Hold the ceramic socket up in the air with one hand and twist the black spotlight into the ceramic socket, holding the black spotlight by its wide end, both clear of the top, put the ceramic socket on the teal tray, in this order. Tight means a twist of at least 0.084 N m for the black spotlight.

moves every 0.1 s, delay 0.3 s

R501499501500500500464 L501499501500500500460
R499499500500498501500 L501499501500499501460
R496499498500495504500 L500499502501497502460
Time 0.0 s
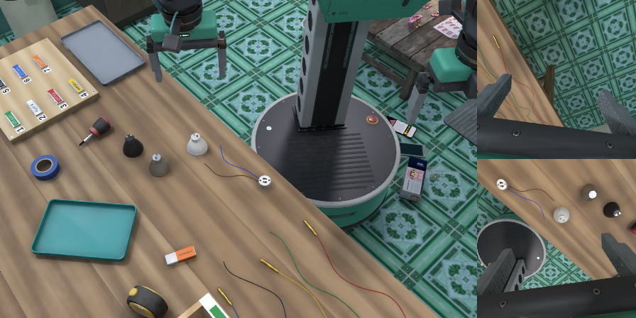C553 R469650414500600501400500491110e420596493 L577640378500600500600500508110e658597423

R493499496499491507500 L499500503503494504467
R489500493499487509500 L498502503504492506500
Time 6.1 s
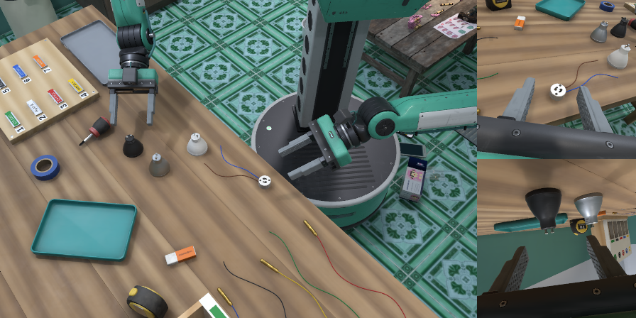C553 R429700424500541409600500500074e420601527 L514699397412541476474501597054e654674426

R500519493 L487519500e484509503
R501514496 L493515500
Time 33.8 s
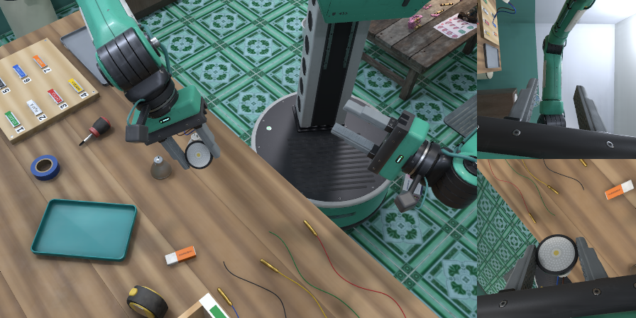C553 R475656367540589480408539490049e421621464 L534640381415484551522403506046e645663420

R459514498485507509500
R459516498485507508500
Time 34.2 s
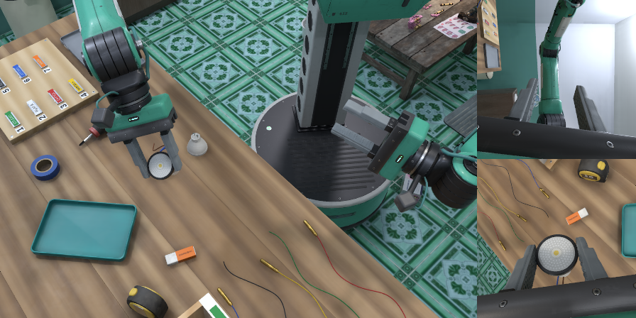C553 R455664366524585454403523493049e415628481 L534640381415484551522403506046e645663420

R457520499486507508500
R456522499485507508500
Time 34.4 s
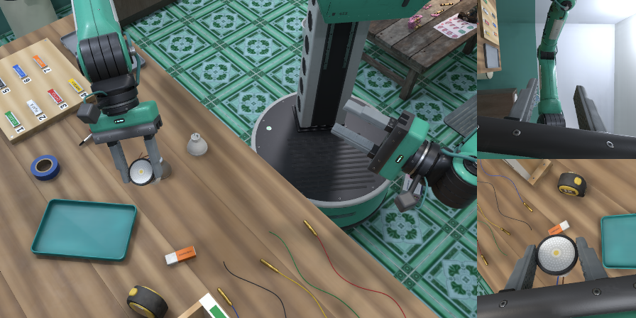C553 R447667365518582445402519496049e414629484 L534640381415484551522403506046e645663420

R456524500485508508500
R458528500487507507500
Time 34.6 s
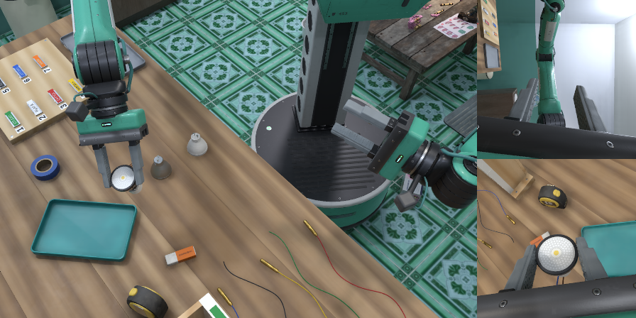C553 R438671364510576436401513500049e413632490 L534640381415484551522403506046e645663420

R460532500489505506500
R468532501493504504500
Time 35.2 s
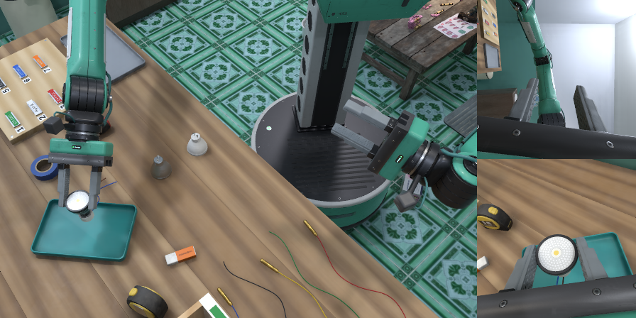C553 R412691363492558419400501510049e412634499 L534640381415484551522403506046e645663420

hold
hold
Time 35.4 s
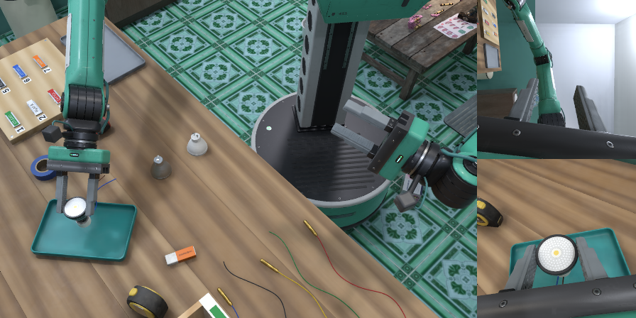C553 R410696363493558419400501510049e413634498 L534640381415484551522403506046e645663420

hold
hold
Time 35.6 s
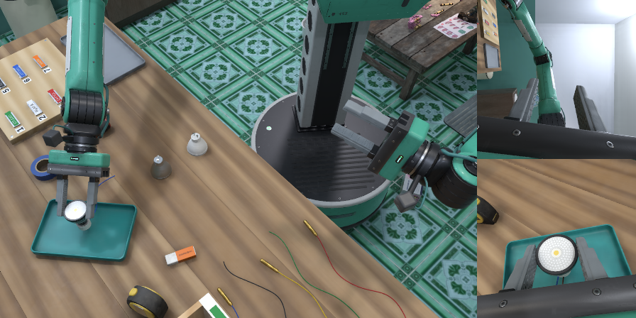C553 R410698363492558419400501510049e413634496 L534640381415484551522403506046e645663420

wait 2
R501497501
hold
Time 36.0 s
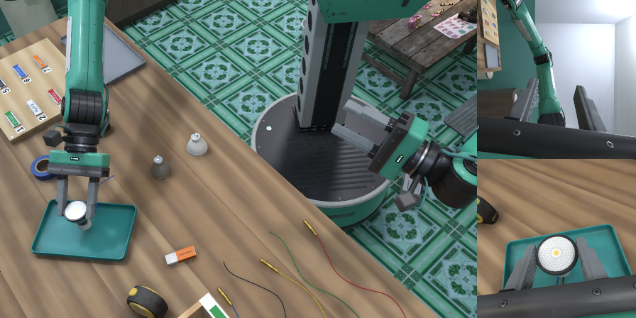C553 R410698363492558419400501510049e413634496 L534640381415484551522403506046e645663420

hold
hold
R501502501499500500500
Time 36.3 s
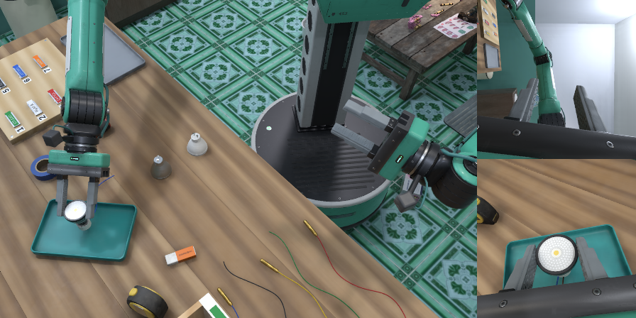C553 R410698363492558419400501510049e413634496 L534640381415484551522403506046e645663420

R501505501
R501507501
R501507501
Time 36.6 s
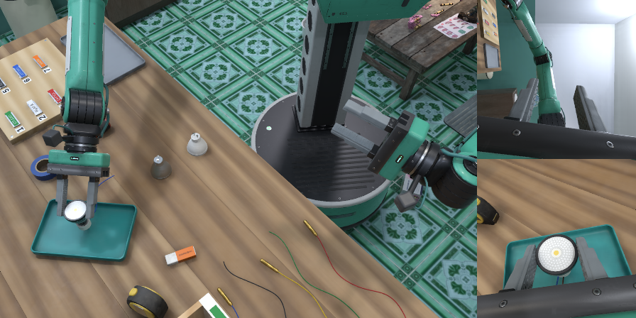C553 R410698363492558419400501510049e413634497 L534640381415484551522403506046e645663420

R501506502
R501504502
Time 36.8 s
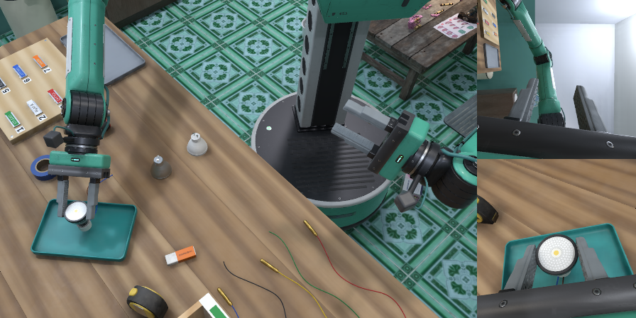C553 R410699363492558419400501510049e413634496 L534640381415484551522403506046e645663420

R501502501
R501501501
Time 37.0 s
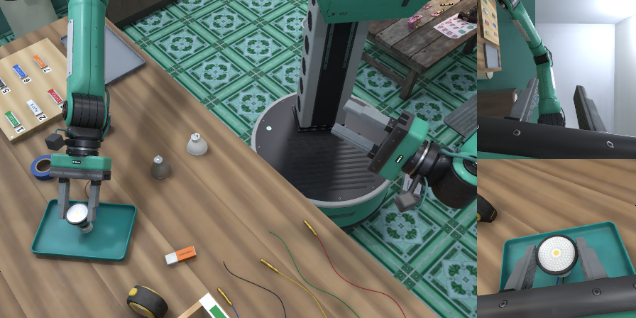C553 R410701363493558419400501510049e413634495 L534640381415484551522403506046e645663420

hold
hold
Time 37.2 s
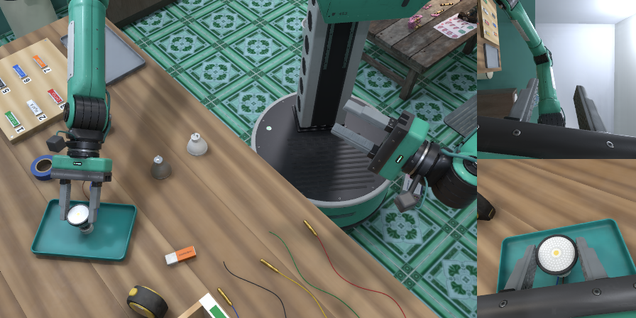C553 R410703363493558419400501510049e413634495 L534640381415484551522403506046e645663420

hold
hold
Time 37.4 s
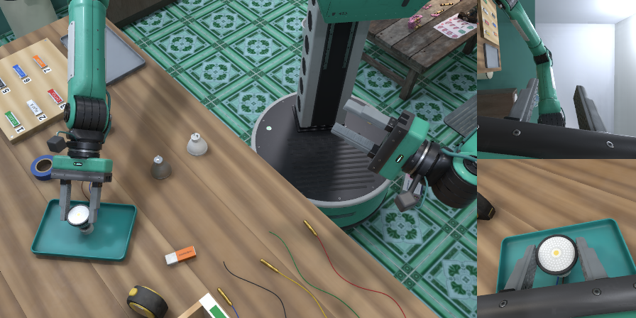C553 R410703363492557418400501510049e413634495 L534640381415484551522403506046e645663420

R501500501500500500525
hold
R501499501
R501499502
R501496506
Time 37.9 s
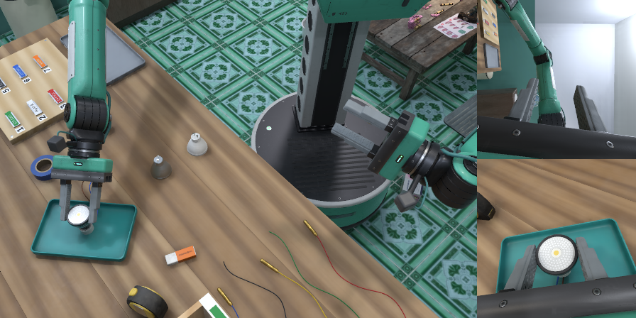C553 R410703363492557418400501510049e413634495 L534640381415484551522403506046e645663420

R502491512
R503485519e500504520
R504482525e500505528
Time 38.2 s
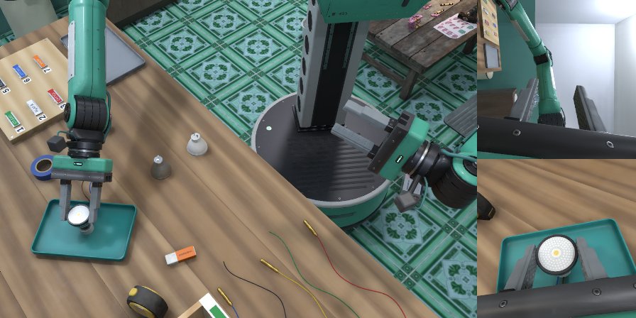C553 R410703364492557418400501510052e413634495 L534641381415484551522403506046e645663420

R504476528e501507533
R504471529e502505533
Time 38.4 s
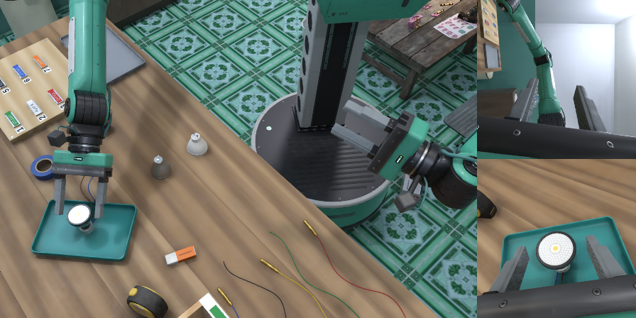C553 R410701367492557418400501510074e413634498 L534640381415484551522403506046e645663420

R504472521
R503476510
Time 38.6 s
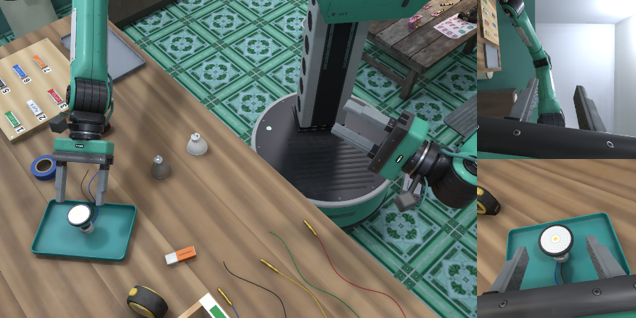C553 R411696372492557418401501510074e412636505 L534640381415484551522403506046e645663420

R502487503
R500496501
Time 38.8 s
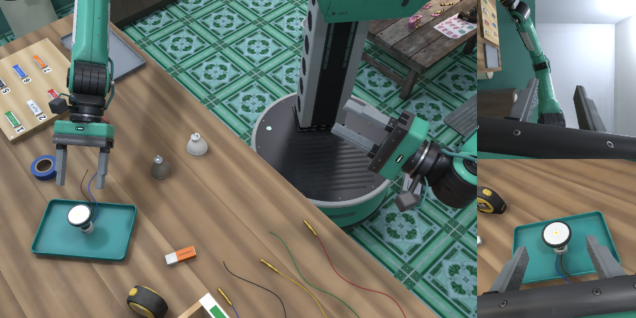C553 R411690379492557418401501510074e413637513 L534640381415484551522403506046e645663420

hold
hold
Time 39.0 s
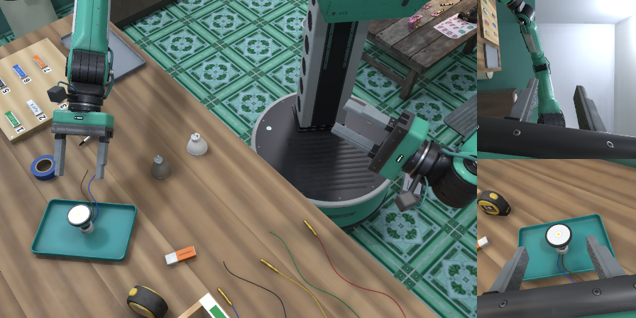C553 R412686380492557418400501510074e413637517 L534640381415484551522403506046e645663420

hold
R501498501
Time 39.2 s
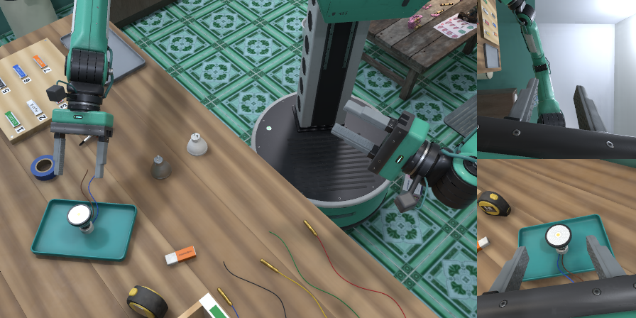C553 R411686380492557419400501510074e413637517 L534641381415484551522403506046e644663420

hold
hold
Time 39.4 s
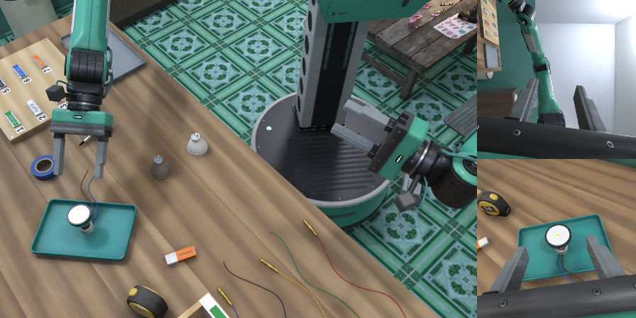C553 R411686380492557418400501510074e413637517 L534640381415484551522403506046e644663420

hold
hold
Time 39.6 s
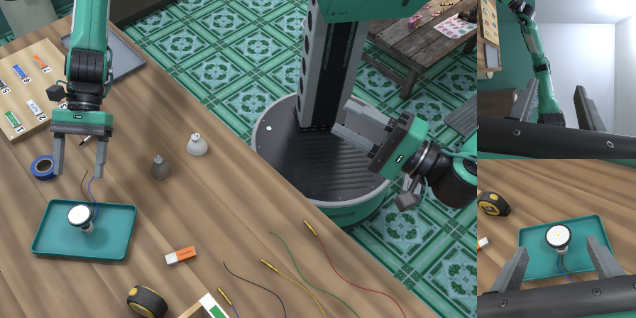C553 R411685380492557418400501510074e413637517 L534640381415484551522403506046e645663420

hold
hold
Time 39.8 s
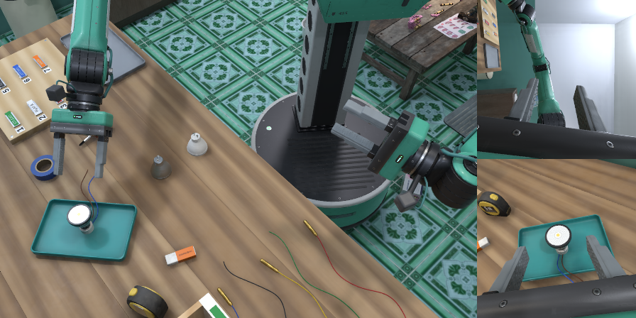C553 R411685380492557418400501510074e413637517 L534640381415484551522403506046e645663420

hold
hold
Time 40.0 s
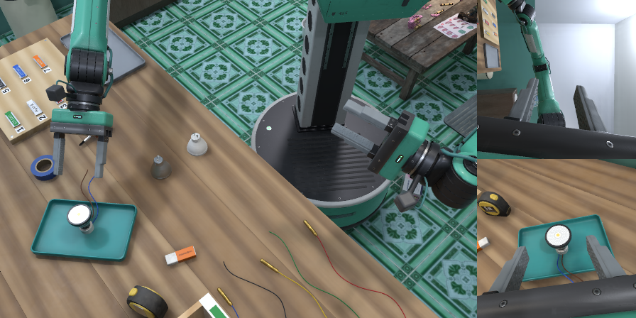C553 R411685380492557418400501510074e413637517 L534640381415484551522403506046e645663420

done
